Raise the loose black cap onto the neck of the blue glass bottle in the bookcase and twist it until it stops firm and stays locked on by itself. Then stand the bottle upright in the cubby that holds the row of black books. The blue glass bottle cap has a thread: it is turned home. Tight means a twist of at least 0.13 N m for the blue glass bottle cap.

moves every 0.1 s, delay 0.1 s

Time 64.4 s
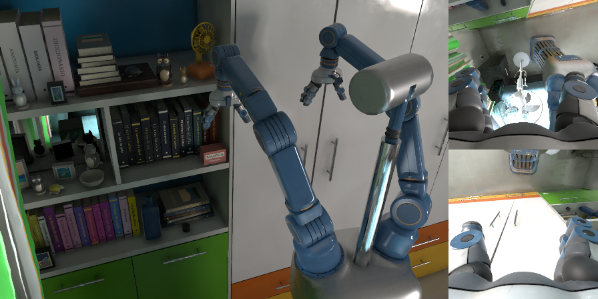C532 R582651581500600500402500478115t500428616i515570617m485570617e632637537 L496659552500600500598500522115t500572616i515429617m485429617e528636490

hold
R498507500498502501500t500505500i500495500m500495500 L497506499502500500500
R495518499496505503500 L492515499504500501500
R492531499494508505500 L485525499507501502500
R489542499491510506500t500504499i500496499m500496499 L480535499511501502500
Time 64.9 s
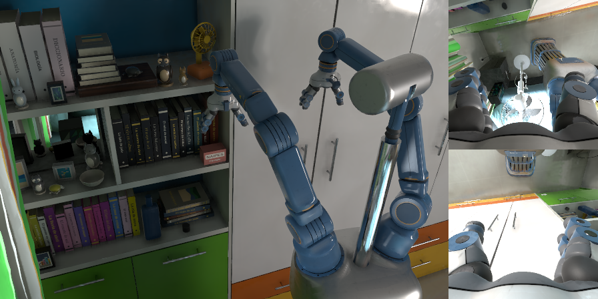C532 R580657580497600496401496483111t500433616i515566618m485566618e634637537 L493664552499600504598500522115t500572616i515429617m485429617e529636487

R486548499489511507500t500503501i500498501m500498501 L476541499513501502500
R485550499489512508500t500512503i500490502m500490502 L475542499513501502500
R485551500489513508500t500503501i500498501m500498501 L475543500513501503500
R486551500489513508500t500510501i500492501m500492501 L475544500514501503500
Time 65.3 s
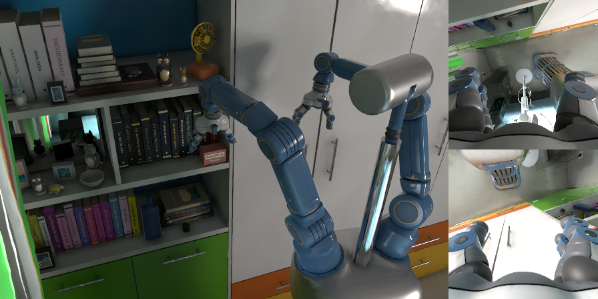C532 R574679580485597481401485502099t500439618i515561619m485561619e639637539 L483682552496597522598499520115t500572616i515429617m485429617e531635479

R486551500489513508500t500495499i500504499m500504499 L475544499514501503500
R486551499489513508500t500502500i500498500m500498500 L475543499514501503500
R486552499489512508500t500494498i500504498m500504498 L474544499514501503500
R486552500489512508500 L474544500513501503500
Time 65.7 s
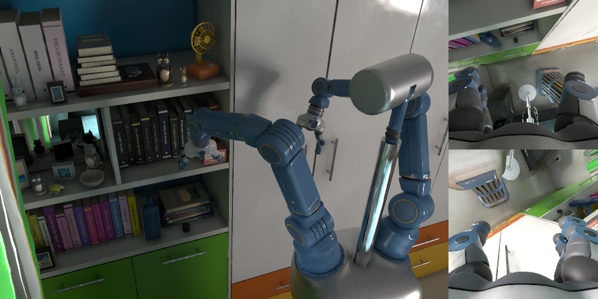C532 R568702580469590470406476525097t500440618i515559619m485559619e640639543 L472701552493590542598499518115t500572616i515429617m485429617e531635477

R485551500489513507500 L475544500513501502500
R485551500489513508500 L475545500513501502500
R486551499489512508500 L475545499513501503500
R486551499489512508500e492522528 L474544499514501503500
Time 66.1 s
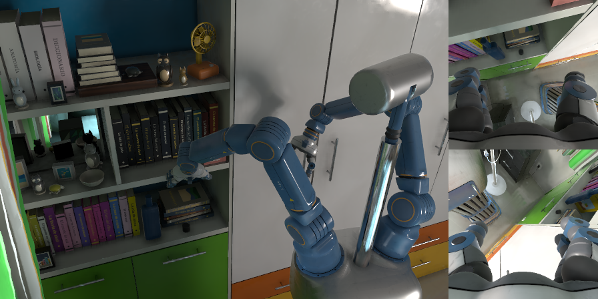C532 R562722580454581463415472545103t500437616i515562617m485562617e639645552 L462719552492582557599498516115t500572616i515429617m485429617e524638484

R486552500489512508500 L474544499514501503500
R486552500489513508500 L473544499513501504500
R485551499489513508500 L474544500514501504500
R486551499489512508500 L475544500514500503500
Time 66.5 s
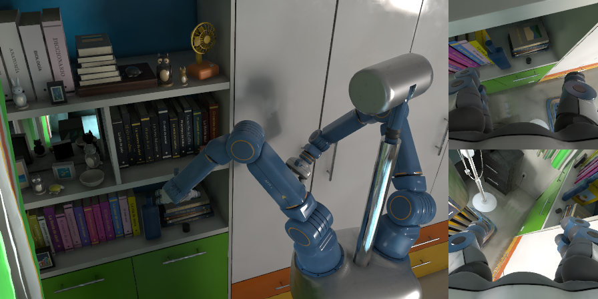C532 R556745580438568461429473565104t500436616i515562617m485562617e636657566 L451738551490569572599500515115t500572616i515429617m485429617e510647497

R486552499489512508500 L476544502514499503500
R485552499489513508500 L477544507514498503500
R485551499489513508500e508565528 L480544513514496503500
R486551500489513508500 L484543518514493503500
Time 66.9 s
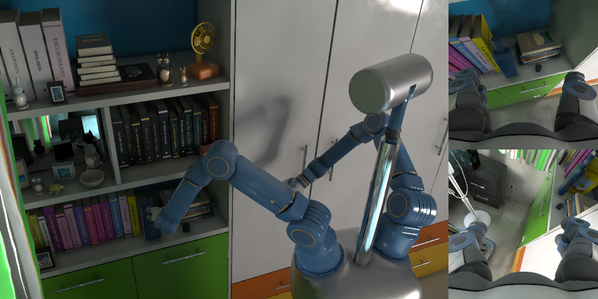C532 R550768579424554463446479581104t500436616i515562617m485562617e638680582 L440758552486552584599501516115t500572616i515429617m485429617e492667504

R485551500490513508500 L487541522514491503500
R485551500490513508500 L490538525513490503500
R486551500489513508500 L493531523511491502500
R486549500490512508500 L495522518508493501500
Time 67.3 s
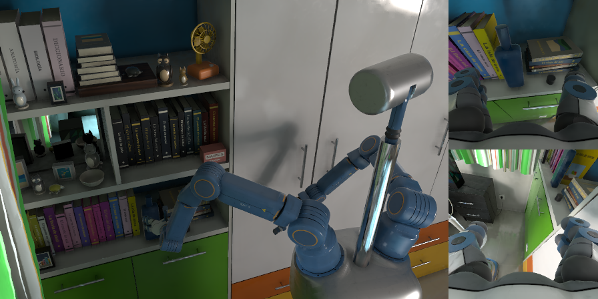C532 R543791579412539471465489593104t500436616i515562617m485562617e642712589 L433777561473534590596501528115t500572616i515429617m485429617e482689508

R488541499492510507500 L498512511505496501500
R492530499494508505500
R495517500497505503500 L500499500501499500500
R498506500
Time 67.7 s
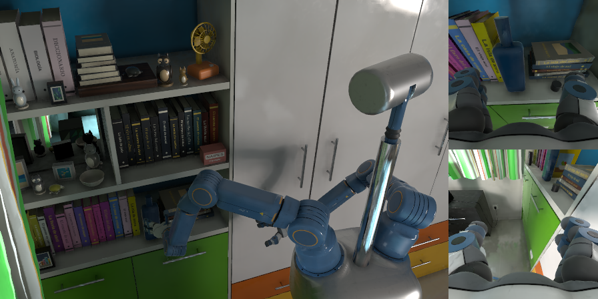C532 R538811578405526481481500598104t500436616i515562617m485562617e642738585 L432783566466526590594500535115t500572616i515429617m485429617e481698510

hold
hold
L499500501i500501500m500501500
L491503506t500495500i500506500m500506500
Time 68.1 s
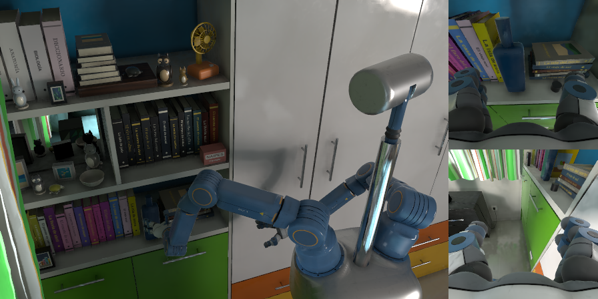C532 R538811578405526482481500598104t500436616i515562617m485562617e642741584 L432783566466526590594500535115t500572616i515429617m485429617e480698510

L482507512t500488500i500512500m500512500
L474511518500501500500i500511500m500511500
L470512524t500496501i500503501m500503501
L474511527t500501499i500500499m500500499
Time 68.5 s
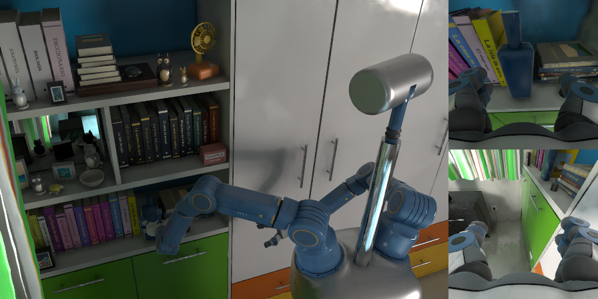C532 R538811578405526482481500598104t500436616i515562617m485562617e642741584 L425786571467526591594500534101t500563616i515440618m485440618e480705511

L482507528t500496499i500503499m500503499
L489504525t500497499i500503499m500503499
L493503520t500494500i500505500m500505500
L496502511t500491500i500509500m500509500
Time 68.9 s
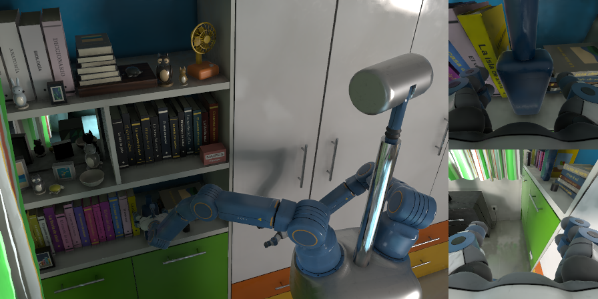C532 R538811578405526482481500598104t500436616i515562617m485562617e642741584 L416790583467526591594500534095t500560616i515442617m485442617e481717516

Lt500488500i500512500m500512500
L500499500t500488500i500512500m500512500
Lt500488500i500512500m500512500
Lt500501500i500512500m500512500
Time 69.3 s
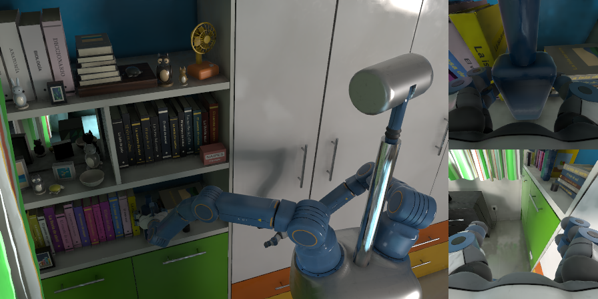C532 R538811578405526482481500598104t500436616i515562617m485562617e642741584 L415790586467526591594500534072t500548616i515454617m485454617e482720517

Lt500495500i500504500m500504500
Lt500484497i500510498m500510498
Lt500473494i500515497m500515497
Lt500474493i500517496m500517496
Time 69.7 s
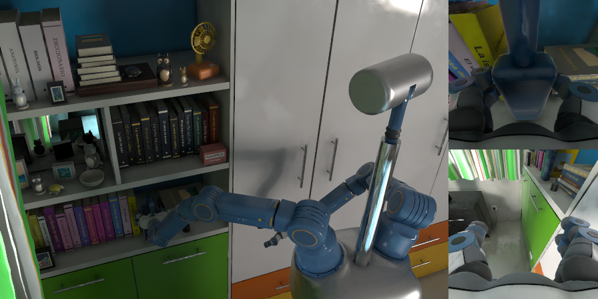C532 R538811578405526482481500598104t500436616i515562617m485562617e642741584 L415790586467526591594500534068t500547616i515457618m485457618e482720517

Lt500473492i500521495m500521495
L500499499
hold
hold
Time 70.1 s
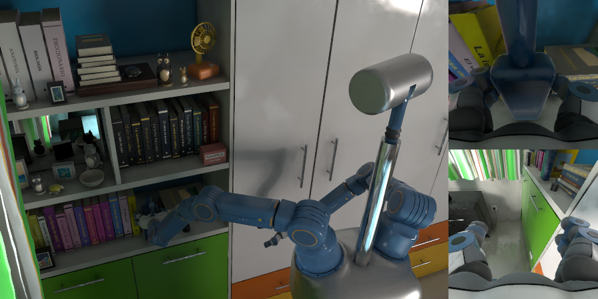C532 R538811578405526482481500598104t500436616i515562617m485562617e642741584 L415790586467526591594500534067t500546616i515456617m485456617e482720517

R498506500t500503500i500496500m500496500 L502492494500501500500
R496513499t500505500i500494500m500494500 L504486487500503500500
R495518498t500505500 L509488473500506500500
R494520498i500497501m500497501 L516494459500510500500
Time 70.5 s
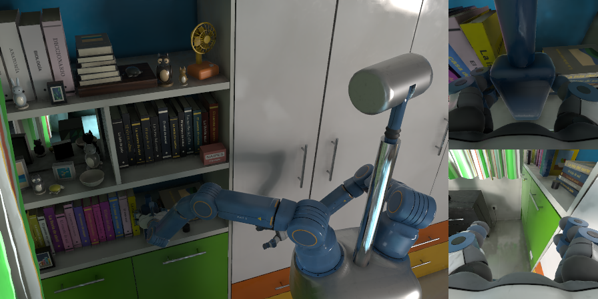C532 R537815578405526482481500598097t500439616i515559617m485559617e640743584 L416787582470526592595500531067t500546616i515456617m484456617e481716516

R494517498t500510501i500491501m500491501 L520497453500513500500
R496512499t500501500i500499500m500499500e495507496 L524498457500514500500e495494483
R499506500e494502498 L530501471500516500500e498499491
L536505486500518500500
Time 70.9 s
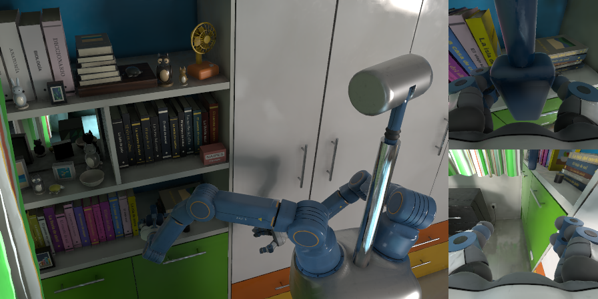C532 R534822578405526482481500598087t500445616i515554618m485554618e636748581 L425787563487526596599500513067t500546616i515456617m484456617e479710508

L538507497501519500500
L539509502501519500500
L539508505500519500500
L539509506500519500500
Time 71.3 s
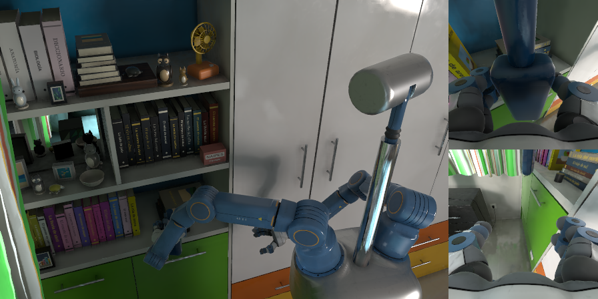C532 R534822578405526482481500598091t500442616i515556617m485556617e635748581 L442790562514526596599500485067t500546616i515456617m484456617e478712508

L539508506500519500500
L539508505500518500500
L538508505500518500500e505508515
L538508505500518500500e507508518
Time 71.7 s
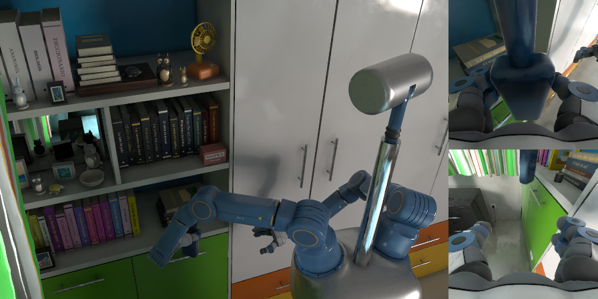C532 R534822578405526482481500598091t500442616i515556617m485556617e635748581 L459794565540526588591500458067t500546616i515456617m484456617e480715512

L539508506500518500500
L539508505500518500500
L538508505500519499500
L538508505500519500500
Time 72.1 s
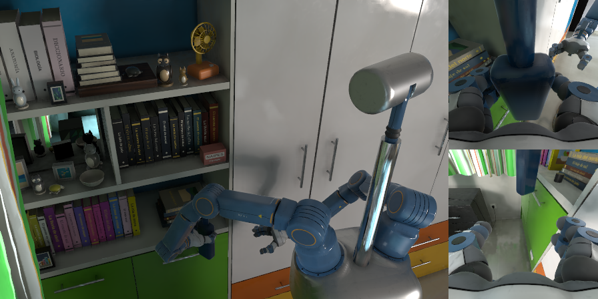C532 R534822578405526482481500598091t500442616i515556617m485556617e634748581 L476798568563526573576500435067t500546616i515456617m484456617e483719520

L538508505500518500500
L538508505500518500500
L538508505500518500500
L538508505500518500500e516508524
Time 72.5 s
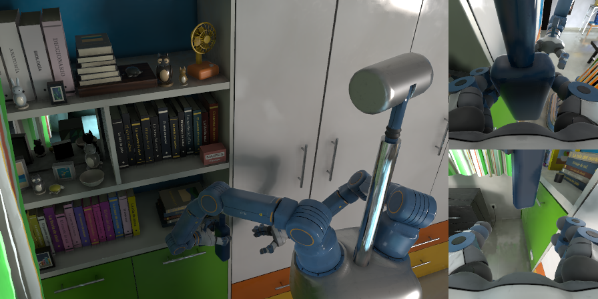C532 R534822578405526482481500598091t500442616i515556617m485556617e634748581 L493802570581526553554500416067t500546616i515456617m484456617e487722528

L539508505500518500500
L539507506500517500500
L539506506500516500500
L539506506500514500500
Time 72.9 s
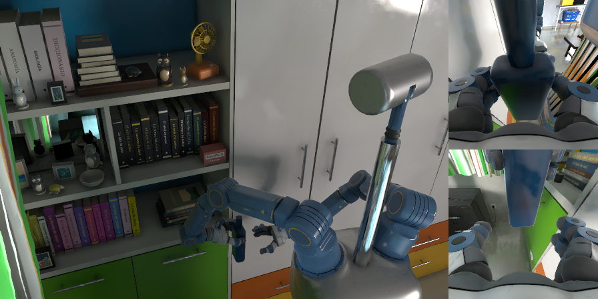C532 R534822578405526482481500598091t500442616i515556617m485556617e635748581 L508806573591526532533500406067t500546616i515456617m484456617e495725538

L537504506500509500500
L534501505500504500500
L528499504t500474493i502521495m502521495e512493514
R501499499t500502500i500497500m500497500 L521499504e509495510
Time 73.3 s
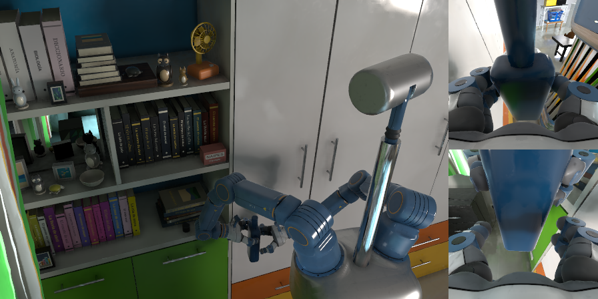C532 R534822578405526482481500598091t500442616i515556617m485556617e635748581 L526808576595526518519500402067t500546616i515456617m484456617e501725545

Rt500508500i500491500m500491500 L512499502
R500500500t500512500i500488500m500488500
Rt500511500i500488500m500488500
R499500499t500511500i500488500m500488500
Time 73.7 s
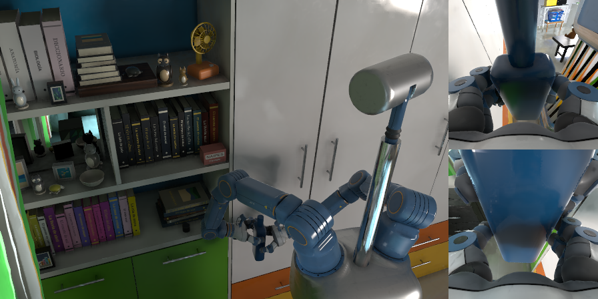C532 R535822578405526482481500598079t500448616i515549617m485549617e635748581 L530808577595526518519500402067t500546616i515456617m485456617e504723548

Rt500501500i500499500m500499500
Rt500510499i500494500m500494500
Rt500520496i500486498m500486498
Rt500525494i500482496m500482496
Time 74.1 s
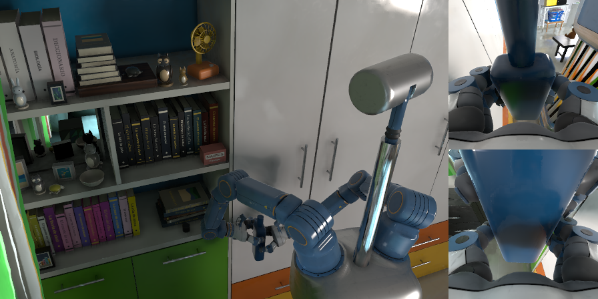C532 R534822578405526482481500598069t500453616i515544617m485544617e635748581 L530808577595526518519500402067t500545616i516456617m485456617e504723548

Ri500482496m500482496 Lt500480496i500516497m500516497
Rt500526493i500479495m500479495 Lt500493499i500506499m500506499
L499499499t500501500i500499500m500500501
Rm500479495 Lt500501500m500499500
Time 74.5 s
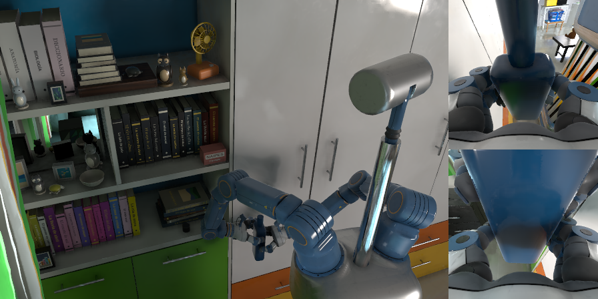C532 R534822578405526482481500598067t500454616i515543617m485543617e635748581 L530808577595526519519500402067t500546616i516456617m485456617e504723548

Ri500479495 Lt500502500i500499500m500499500
Lt500502500i500498500m500499500
L498500499t500505500i500495500m500495500
L489500497500501502500t500510500i500489500m500489500
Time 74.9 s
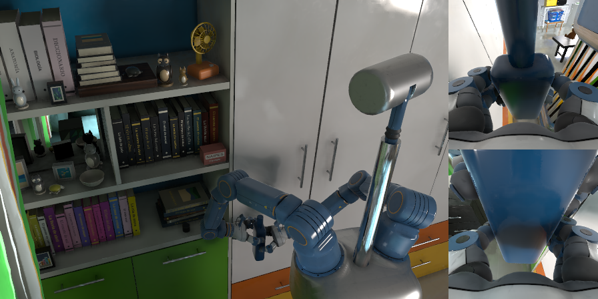C532 R534822578405526482481500598067t500454616i515543617m485543617e635748581 L530808577595526518519500402073t500549616i515453617m485453618e503723548

L478500495501502504500t500496500i500502500m500502500
L465500494503504507500t500493500i500507499m500508499
L459500493503506510500t500488500i500511499
L464500495504507512500t500495500i500505500
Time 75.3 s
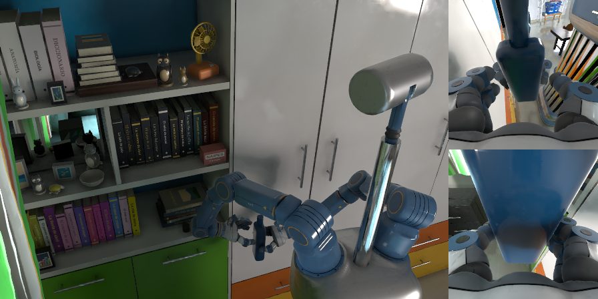C532 R534822578405526482481500598067t500454616i515543617m484543617e634748581 L518808575593533515514504401072t500548616i515453617m485453618e501723545

L472501498505508514500t500495500i500505500m500505500
L477502499505508515500i500502500m500503500
L478501499505508516500t500489498i500509499m500508499e505488508
L478501500505509516500t500498500i500501500m500501500e506488508
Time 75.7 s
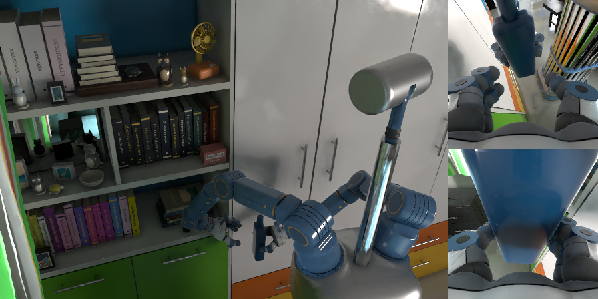C532 R534822578405526482481500598067t500454616i515543617m484543617e634748581 L505808574585552507501512401061t500542616i515458617m485459617e500721545

L478501500505509516500t500491498i500508499m500508499
L478501500505508516500t500503501i500499501m500499501
L478502499505508515500
L478501499505509515500t500505501
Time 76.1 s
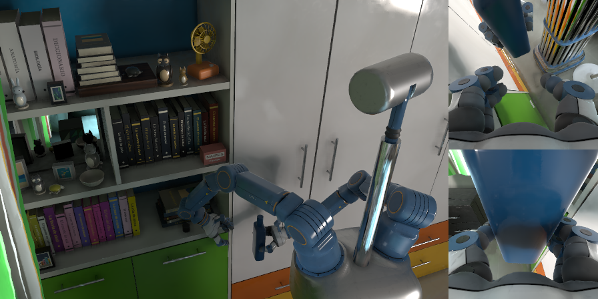C532 R534822578405526482481500598067t500454616i515543617m484543617e634748581 L495809574571570501484518403052t500537615i515463617m485463617e502715547

L478501499505509516500m500498500
L478501499504508516500i500499500
L479501500504508515500
L478502499505508515500
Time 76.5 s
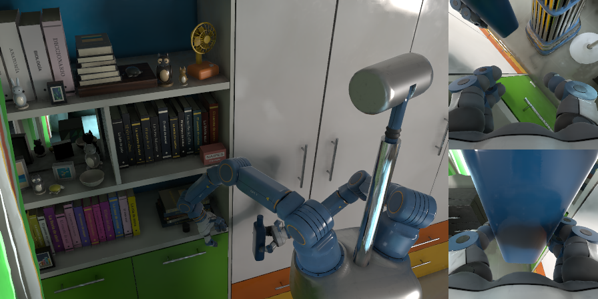C532 R534822578405526482481500598067t500454616i515543617m484543617e634748581 L485810574553585498467519408057t500541616i515461618m485461618e504709549

L478502499505509516500
L479501499505509516500
L479501500505508515500e507490504
L478502500505508515500
